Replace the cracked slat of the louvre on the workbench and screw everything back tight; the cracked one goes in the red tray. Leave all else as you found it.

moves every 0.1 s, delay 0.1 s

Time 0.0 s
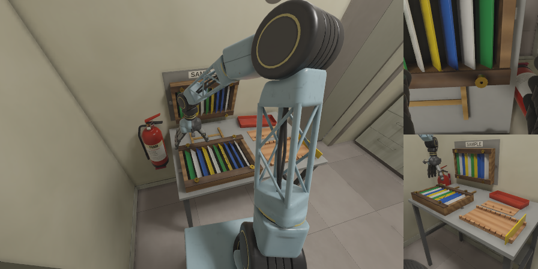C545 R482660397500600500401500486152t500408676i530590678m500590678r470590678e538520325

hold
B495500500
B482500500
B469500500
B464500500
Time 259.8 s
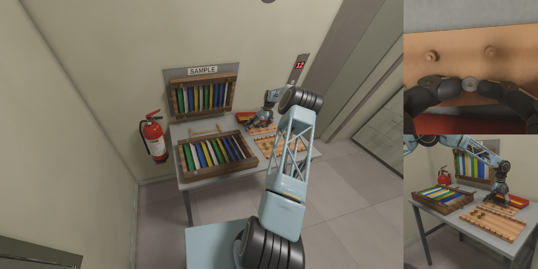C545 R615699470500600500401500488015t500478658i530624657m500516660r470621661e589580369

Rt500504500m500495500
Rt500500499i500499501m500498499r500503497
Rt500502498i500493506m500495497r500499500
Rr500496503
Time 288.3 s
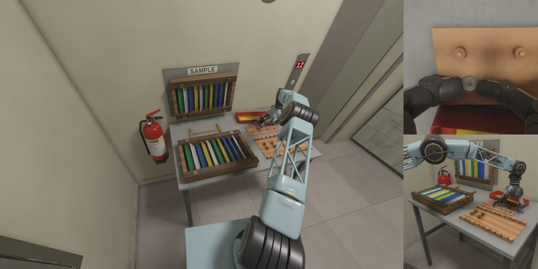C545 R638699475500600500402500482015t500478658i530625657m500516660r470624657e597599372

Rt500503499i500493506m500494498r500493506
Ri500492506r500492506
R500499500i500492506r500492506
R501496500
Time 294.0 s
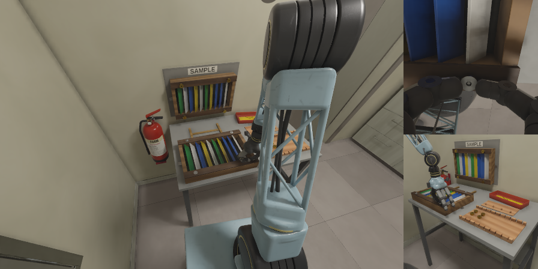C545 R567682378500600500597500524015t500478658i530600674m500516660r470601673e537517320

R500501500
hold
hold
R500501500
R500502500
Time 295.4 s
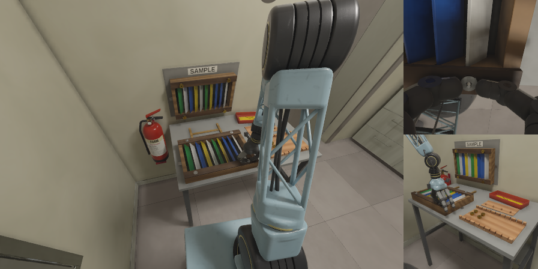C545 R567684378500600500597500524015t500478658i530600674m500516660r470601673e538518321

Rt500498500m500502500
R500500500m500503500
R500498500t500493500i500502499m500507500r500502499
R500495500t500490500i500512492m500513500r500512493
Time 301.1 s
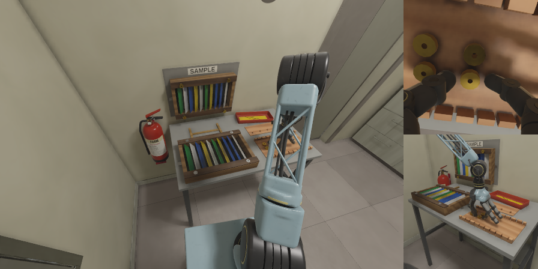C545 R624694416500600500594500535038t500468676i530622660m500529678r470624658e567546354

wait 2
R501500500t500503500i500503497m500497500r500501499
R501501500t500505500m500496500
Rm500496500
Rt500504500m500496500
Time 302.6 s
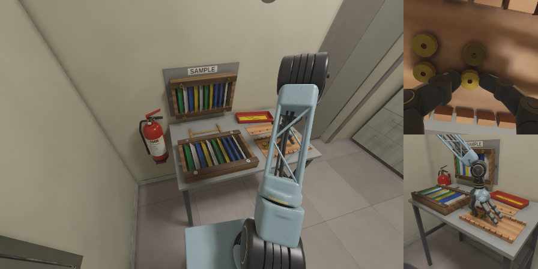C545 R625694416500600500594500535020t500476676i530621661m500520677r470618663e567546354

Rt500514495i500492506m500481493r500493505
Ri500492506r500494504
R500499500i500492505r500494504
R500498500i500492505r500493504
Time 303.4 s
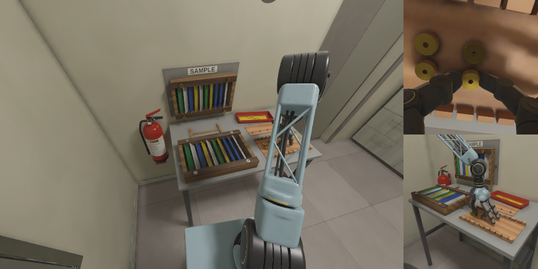C545 R625691416500600500594500535020t500477675i530601674m500520678r470603673e566544352

R500476500i500497501r500498501
R500473500i500496502r500496502
R499472500500499500500r500497502
R499472500i500496502r500497501
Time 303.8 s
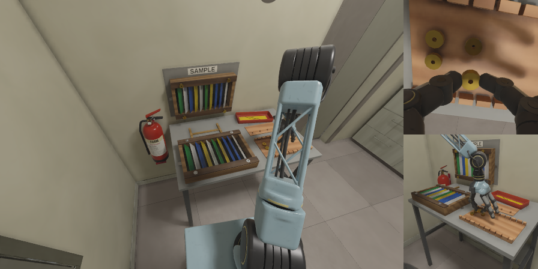C545 R625680416500600500594500535020t500477675i530598675m500520678r470599675e564540348

R498474498500495500500
R495477496500488501500
R490483493500478501500i500498500m500480492r500498501
R485488490499469500500
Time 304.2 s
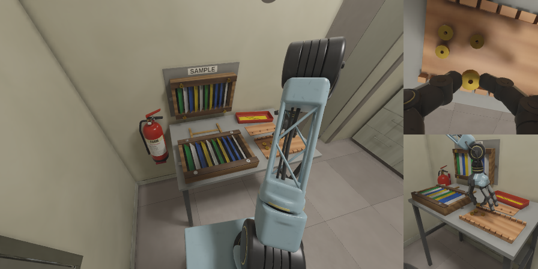C545 R623671415500600500587500550020t500477675i530595676m500520678r470597675e563534342

R479493488499460500500
R475497485500452500500
R475499483500448500500
R474500483500446500500
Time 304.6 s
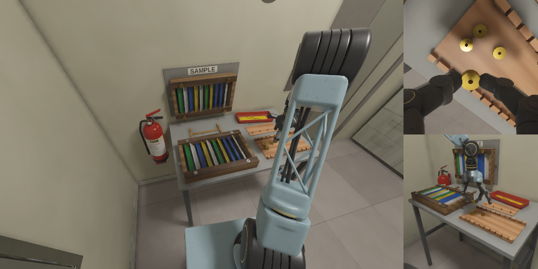C545 R612670409500600500532500595020t500477675i530594676m500520678r470596676e564528333

R473499483500446500500
R473500483500447500500
R474499483500447500500
R473500483499447500500
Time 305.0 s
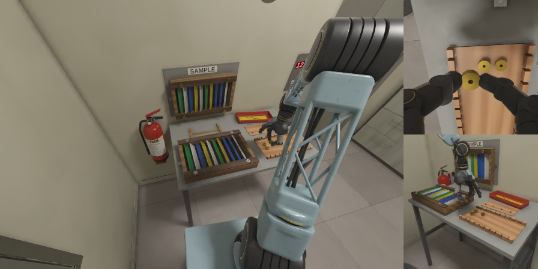C545 R603670403500600500468500595020t500477675i530594676m500520678r470596676e566523325

R474500484499446500500
R474500483499446500500
R474499483500446500500
R474499483500447501500
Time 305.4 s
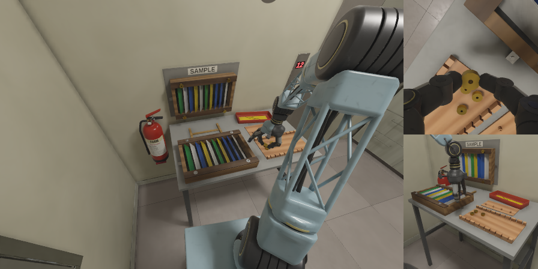C545 R592670396501600500412501547020t500477675i530594676m500520678r470596676e567519317

R474500483500447501500
R474500483499447500500
R474500483500447500500
R473499484500447500500
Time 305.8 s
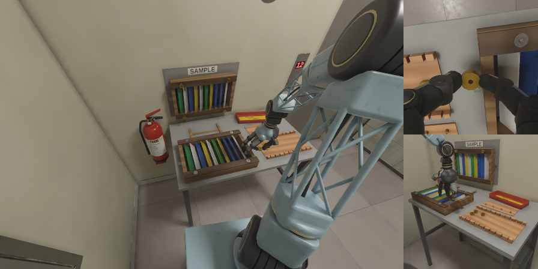C545 R582669389501600500403501475020t500477675i530594676m500520678r470596676e568517311

R474500483500446500500
R474500483500446500500
R474501483500448501500
R476503485499450501500
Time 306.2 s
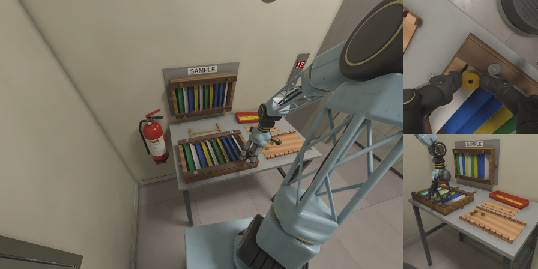C545 R571670383500600501446501416020t500477675i530594676m500520678r470596676e569514305

R479505487499456500500
R482506489500464500500
R486506491500474501500e512502498
R492506494500484501500e515504500
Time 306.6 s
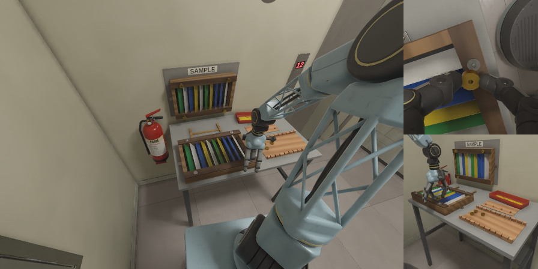C545 R564672378500600500495500400020t500477675i530594676m500520678r470596676e571515304

R497505498500492501500e512503501
Re505502501
hold
hold
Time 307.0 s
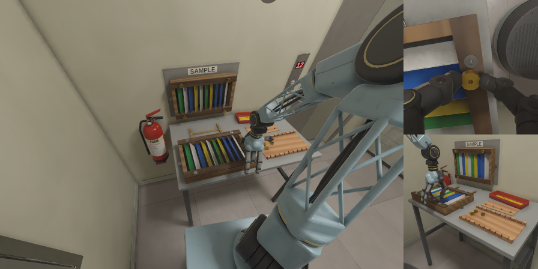C545 R563673378499600500502500400020t500477675i530594676m500520678r470596676e574516304

R502501500500500500500e505501501
R505503500e509503501
R509506500e513505503
R510507500e513506503
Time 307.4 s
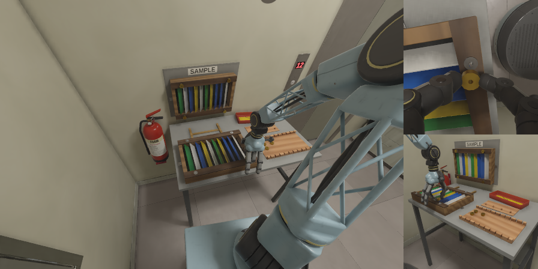C545 R565675378499600500503500400020t500477675i530594676m500520678r470596676e577517304

R506506500500500499500e512505503
R503504500e510505502
R500502500e505503502
hold
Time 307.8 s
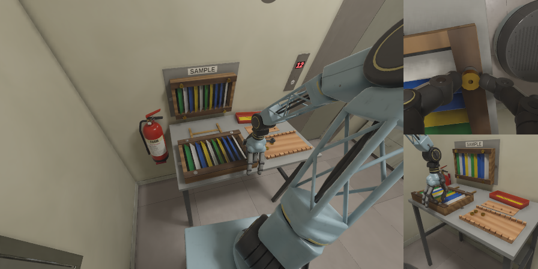C545 R566676378500600500502500400020t500477675i530594676m500520678r470596676e581518305

R500500500
hold
hold
R500501500
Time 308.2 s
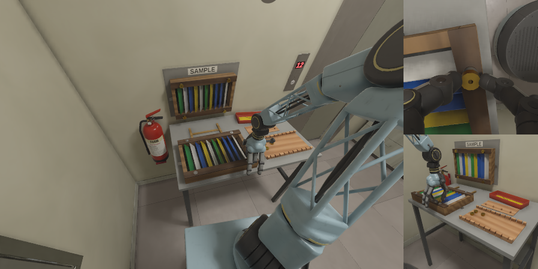C545 R566677378500600500503500400020t500477675i530594676m500520678r470596676e581518305

R500502500e507503501
R500503500e510504501
R500503500e510504501
hold
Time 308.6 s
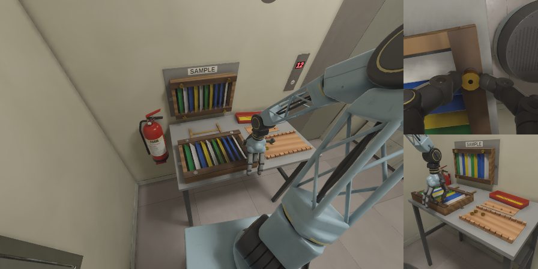C545 R566678378500600500503500400020t500477675i530594676m500520677r470596676e584520306

hold
hold
R500500500500521500500
R500501500500543500500
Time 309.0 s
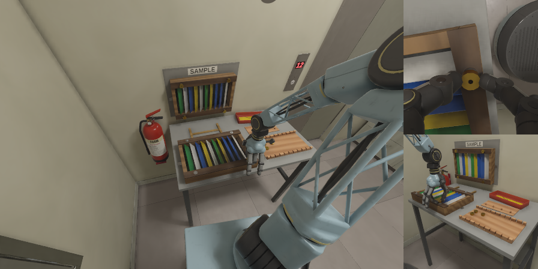C545 R566678378500600500485500401020t500477675i530594676m500520677r470596676e583520306

R500501500500554500500
R500500500500553500500
R500500500500553500500
R500501500500553500500
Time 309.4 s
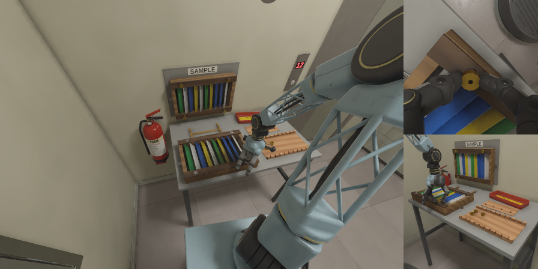C545 R566678378500600500428500431020t500477675i530594676m500520677r470596676e574517308

R501501500500553500500
R501500500500552500500
R501500500500552500500
R501501500500552500500
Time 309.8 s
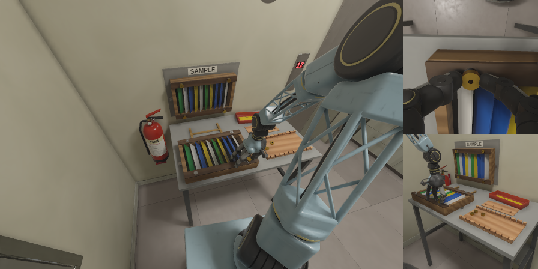C545 R566678378500600500400500496020t500478675i530594676m500520677r470596676e567516309

R501499500500540500500
R500497500500520500500
R500496500
hold
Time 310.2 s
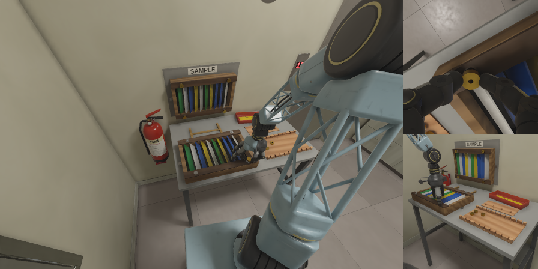C545 R566677378500600500405500532020t500478675i530594676m500521678r470596676e563515309

hold
Rt500511496m500480492r500499500
R501498500t500505498m500490497
Rt500499500m500500501r500501500
Rm500501500r500501500
R499499500t500499500
R494499502t500499500m500500499
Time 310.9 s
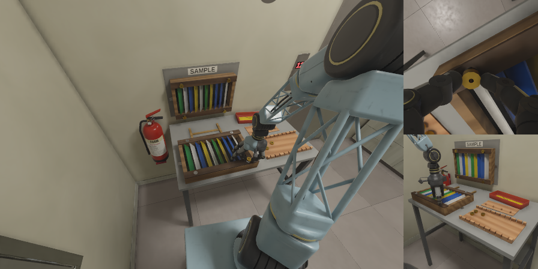C545 R566677378500600500405500532024t500476676i530594676m500523679r470596676e563515309

R489499502t500498500i500502499m500501499r500501499
R485499495t500495500i500506498m500505500r500505497
R482500488t500497499i500515492m500506500r500516491
R478501488t500499498i500517491r500517490
